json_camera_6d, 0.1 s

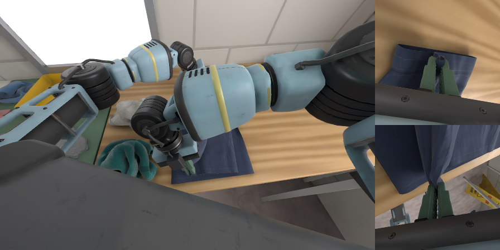R 7 136 378, 37 73 57, 93 -30 -22, 4. L 67 -220 649, 43 21 88, 87 -37 -34, 8. Base. Head 15 55. Camera 1252, 0 -57 -82
{"right": {"position": [0.007, 0.136, 0.378], "rotation": [-0.010, -0.616, 0.788, 0.928, -0.299, -0.222], "gripper": 0.004}, "left": {"position": [0.067, -0.220, 0.649], "rotation": [-0.249, -0.905, 0.345, 0.866, -0.367, -0.338], "gripper": 0.008}, "base": [0.000, 0.000, 0.000], "head": [0.261, 0.961]}

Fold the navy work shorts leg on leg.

{"right": {"position": [0.004, 0.151, 0.398], "rotation": [-0.005, -0.629, 0.777, 0.922, -0.304, -0.240], "gripper": 0.006}, "left": {"position": [0.065, -0.215, 0.657], "rotation": [-0.237, -0.906, 0.351, 0.876, -0.355, -0.327], "gripper": 0.005}, "base": [0.000, 0.000, 0.000], "head": [0.259, 0.961]}
